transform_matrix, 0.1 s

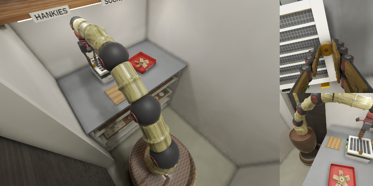R 792 -47 943, 1 0 -100, 16 99 0, 25. Base. Camera 37 143 1512, 45 -39 -80, -65 -76 1
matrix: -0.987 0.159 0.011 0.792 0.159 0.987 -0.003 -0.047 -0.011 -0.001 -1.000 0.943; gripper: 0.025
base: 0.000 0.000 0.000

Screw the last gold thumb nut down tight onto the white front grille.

matrix: -0.776 0.631 0.002 0.790 0.631 0.776 -0.002 -0.047 -0.002 0.000 -1.000 0.943; gripper: 0.016
